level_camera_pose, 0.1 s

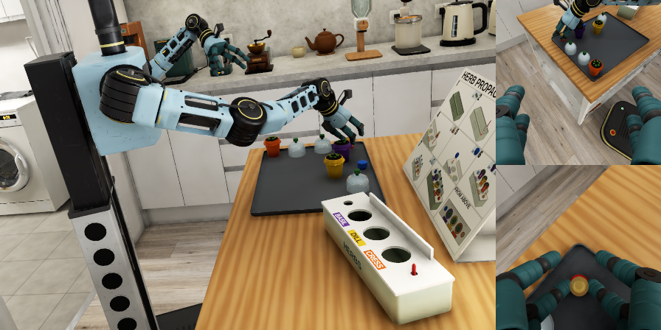R 260 477 1250, 49 81 33, 55 0 -83, 36, tips 19 -26 131, 19 26 131, -19 16 131, -19 -15 131. L -96 246 1502, 50 66 -56, -72 -3 -69, 112, tips 19 66 131, 19 -66 131, -19 -66 131, -19 66 131. Camera 1385, -6 39 92, 99 15 0
R565619562549581533555500417036t500500500i500500500m500500500r500500500 L476562625550566444428497431112t500500500i500500500m500500500r500500500

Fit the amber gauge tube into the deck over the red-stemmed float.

R565608559551581529550500413036m500481492r500519492
